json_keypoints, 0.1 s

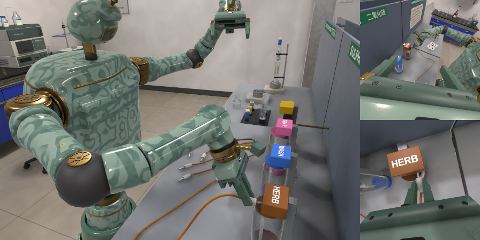R 593 -123 207, 44 0 -90, -1 -100 -1, 15. L 439 294 539, 21 -87 -45, -97 -23 -1, 110. Base. Camera 649 -618 643, -38 83 -42, 92 40 -5
{"right": {"points": [540.3, -122.7, 314.8, 593.2, -105.1, 207.1, 592.8, -140.1, 206.9]}, "left": {"points": [413.9, 398.4, 593.5, 375.5, 279.5, 538.7, 502.1, 309.1, 539.9]}, "base": [0.0, 0.0, 0.000]}

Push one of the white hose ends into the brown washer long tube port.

{"right": {"points": [554.0, -122.8, 313.4, 608.7, -113.2, 206.5, 608.5, -133.3, 206.5]}, "left": {"points": [415.3, 398.6, 593.0, 376.9, 279.7, 538.3, 503.4, 309.3, 539.3]}, "base": [0.1, 0.0, 0.000]}
